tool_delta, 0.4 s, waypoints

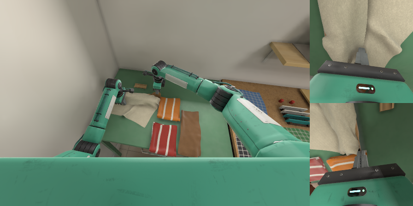R 17 650 548, -4 100 1, 18 0 98, 1. L -221 711 493, 9 99 7, -17 8 -98, 0. Base. Head 0 55. Camera 1505, 0 82 57, 100 0 0

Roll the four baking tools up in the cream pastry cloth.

R498502500499499501499 L498502509499500500500 B500500500
